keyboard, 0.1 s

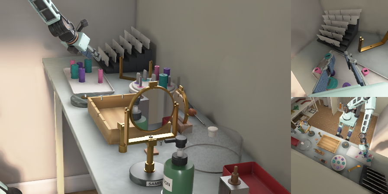R -213 579 2056, 39 60 70, 87 0 -49, 38. Base. Camera 678, 1 35 94, 100 -3 0

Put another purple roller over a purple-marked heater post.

> a9 w1
